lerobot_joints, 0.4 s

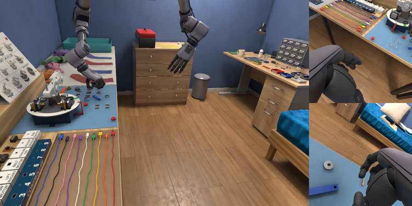R joints -40 16 110 50 -67 -92, 110 -247 88, -2 -4 -100, 11 99 -4, 15, tips 16 25 108, 23 68 109, 5 44 75, -11 40 67, -27 38 59. L joints -35 26 138 51 -86 0, 180 211 269, -53 -26 -81, -77 55 32, 96, tips 15 12 123, 26 -105 124, 5 -106 125, -16 -106 122, -40 -102 103. Torso joints 772. Base. Camera 1217 -128 568, -86 20 -46, 19 98 5
{"right_j1.pos": -40.3, "right_j2.pos": 15.6, "right_j3.pos": 110.1, "right_j4.pos": 50.3, "right_j5.pos": -67.1, "right_j6.pos": -91.9, "right_grip.pos": 16, "right_thumb_x.pos": 15.5, "right_thumb_y.pos": 25.4, "right_thumb_z.pos": 108.0, "right_index_x.pos": 22.8, "right_index_y.pos": 67.6, "right_index_z.pos": 109.2, "right_middle_x.pos": 5.0, "right_middle_y.pos": 43.6, "right_middle_z.pos": 74.5, "right_ring_x.pos": -11.3, "right_ring_y.pos": 40.1, "right_ring_z.pos": 66.6, "right_little_x.pos": -27.1, "right_little_y.pos": 37.9, "right_little_z.pos": 59.0, "left_j1.pos": -34.5, "left_j2.pos": 25.6, "left_j3.pos": 137.7, "left_j4.pos": 51.1, "left_j5.pos": -86.0, "left_j6.pos": 0.0, "left_grip.pos": 100, "left_thumb_x.pos": 15.0, "left_thumb_y.pos": 12.0, "left_thumb_z.pos": 123.1, "left_index_x.pos": 25.9, "left_index_y.pos": -105.4, "left_index_z.pos": 124.4, "left_middle_x.pos": 5.0, "left_middle_y.pos": -106.2, "left_middle_z.pos": 125.3, "left_ring_x.pos": -16.1, "left_ring_y.pos": -106.3, "left_ring_z.pos": 121.7, "left_little_x.pos": -39.7, "left_little_y.pos": -102.0, "left_little_z.pos": 103.2, "t1.pos": 771.6, "forward.pos": 0.0, "left.pos": 0.0, "turn_left.pos": 0.0}

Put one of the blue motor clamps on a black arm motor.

{"right_j1.pos": -34.5, "right_j2.pos": 11.3, "right_j3.pos": 97.4, "right_j4.pos": 46.3, "right_j5.pos": -78.9, "right_j6.pos": -120.1, "right_grip.pos": 16, "right_thumb_x.pos": 15.5, "right_thumb_y.pos": 25.7, "right_thumb_z.pos": 107.6, "right_index_x.pos": 22.6, "right_index_y.pos": 67.7, "right_index_z.pos": 109.2, "right_middle_x.pos": 5.0, "right_middle_y.pos": 43.6, "right_middle_z.pos": 74.7, "right_ring_x.pos": -11.3, "right_ring_y.pos": 40.0, "right_ring_z.pos": 66.7, "right_little_x.pos": -27.2, "right_little_y.pos": 37.8, "right_little_z.pos": 59.1, "left_j1.pos": -34.5, "left_j2.pos": 25.6, "left_j3.pos": 137.7, "left_j4.pos": 51.2, "left_j5.pos": -86.0, "left_j6.pos": 0.0, "left_grip.pos": 100, "left_thumb_x.pos": 15.0, "left_thumb_y.pos": 11.9, "left_thumb_z.pos": 123.1, "left_index_x.pos": 25.9, "left_index_y.pos": -105.4, "left_index_z.pos": 124.4, "left_middle_x.pos": 5.0, "left_middle_y.pos": -106.2, "left_middle_z.pos": 125.3, "left_ring_x.pos": -16.1, "left_ring_y.pos": -106.3, "left_ring_z.pos": 121.7, "left_little_x.pos": -39.7, "left_little_y.pos": -102.0, "left_little_z.pos": 103.2, "t1.pos": 771.7, "forward.pos": -0.1, "left.pos": -0.1, "turn_left.pos": 0.0}
